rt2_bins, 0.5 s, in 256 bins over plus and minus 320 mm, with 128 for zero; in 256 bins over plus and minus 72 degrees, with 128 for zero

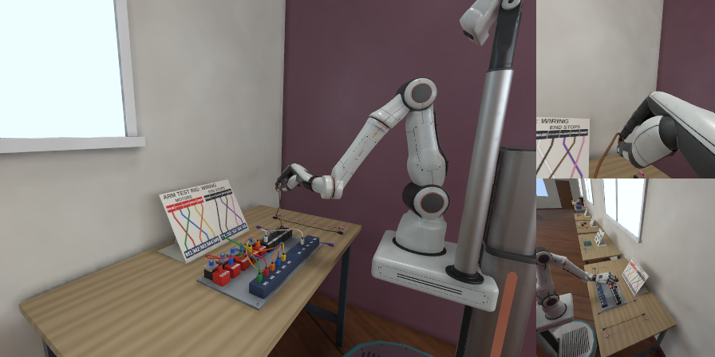R 631 37 285, 82 -10 -57, 41 -59 69, 0, tips 17 52 176, 23 79 178, 9 64 89, -15 61 80, -31 60 72. Base. Camera 69 1027 533, 52 -83 -19, -85 -53 2

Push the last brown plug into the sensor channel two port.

0 94 145 125 164 134 93 255 128 128 128 128 128 128 128 128 128 128 128 128 128 128 128 128 128 128
